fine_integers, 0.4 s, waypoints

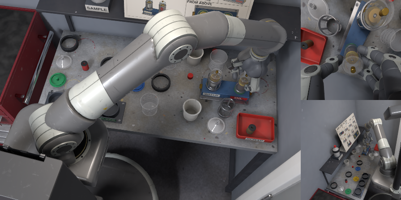R 501 -516 126, 2 1 -100, 90 43 2, 43, tips 0 -31 175, 30 23 176, 0 36 179, -30 23 176. Base. Camera -183 -330 1199, 43 12 -90, 24 -97 -1
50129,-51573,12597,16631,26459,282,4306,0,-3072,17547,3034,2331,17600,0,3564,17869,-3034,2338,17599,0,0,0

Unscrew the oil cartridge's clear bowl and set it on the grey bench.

50299,-51664,12700,4036,31077,371,2806,0,-2229,17317,3034,2338,17594,0,2110,17553,-3034,2345,17593,11,0,6
